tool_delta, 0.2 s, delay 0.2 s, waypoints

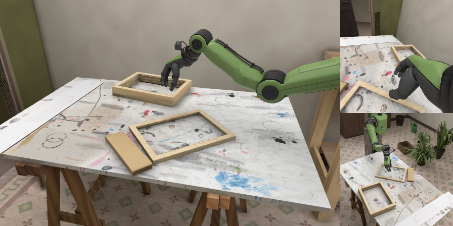R -8 383 961, -28 94 -19, -44 5 89, 46, tips 15 16 124, 23 77 125, 6 78 125, -10 40 67. Camera 546, 0 47 88, 100 0 0

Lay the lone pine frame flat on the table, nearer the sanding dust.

R486502538500500500501t500500500i500500500m500500500r500500500
